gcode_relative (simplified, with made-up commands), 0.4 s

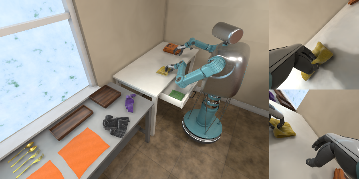R 564 -238 941, 22 10 -97, 87 43 24, 44, tips 15 18 125, 21 76 125, 4 77 125. L 550 5 823, 30 0 -95, -95 0 -30, 7, tips 17 -39 121, 21 -61 124, 4 -61 124. Base. Camera -25 1337 1759, 49 -58 -65, -79 -61 -4

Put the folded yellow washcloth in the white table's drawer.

T1 G91 G1 X0.0 Y0.0 Z0.0 A0.0 B0.0 C0.0 S43.5
T2 G91 G1 X1.0 Y0.7 Z0.9 A0.0 B0.0 C0.0 S0.0
T2 M100 (thumb) 3.9 -23.5 -13.8
T2 M100 (index) -1.1 16.5 -8.5
T2 M100 (middle) 0.7 9.9 -4.2
